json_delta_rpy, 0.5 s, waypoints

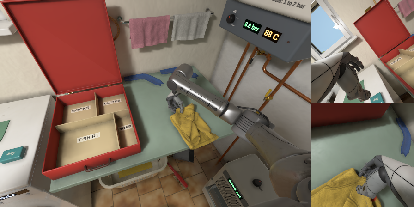R 625 -249 40, -43 -32 -84, 67 51 -54, 26, tips 15 30 134, 25 72 135, 6 73 135, -11 72 131. L 461 482 253, 42 6 -91, -90 -11 -42, 70, tips 12 -8 134, 25 -94 136, 7 -94 136, -11 -94 132. Base. Head -12 46. Camera 133 -15 648, 68 -14 -72, -20 -98 0

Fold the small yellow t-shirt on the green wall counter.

{"right": {"position": {"x": 0.0, "y": 0.2, "z": -0.8}, "grip": 0.08, "thumb": {"thumb_x": 1.9, "thumb_y": 17.6, "thumb_z": -4.4}, "index": {"index_x": -1.0, "index_y": -10.0, "index_z": -2.2}, "middle": {"middle_x": 0.0, "middle_y": -6.2, "middle_z": -1.2}, "ring": {"ring_x": 0.0, "ring_y": -4.9, "ring_z": 0.1}}, "left": {"position": {"x": 0.1, "y": 0.0, "z": 0.0}, "rotation": {"roll": 0.0, "pitch": 0.0, "yaw": -0.1}, "thumb": {"thumb_x": -0.1, "thumb_y": 0.0, "thumb_z": -0.1}, "index": {"index_x": 0.0, "index_y": 0.4, "index_z": 0.0}, "middle": {"middle_x": -0.1, "middle_y": -0.1, "middle_z": 0.0}, "ring": {"ring_x": 0.1, "ring_y": 0.4, "ring_z": 0.0}}}
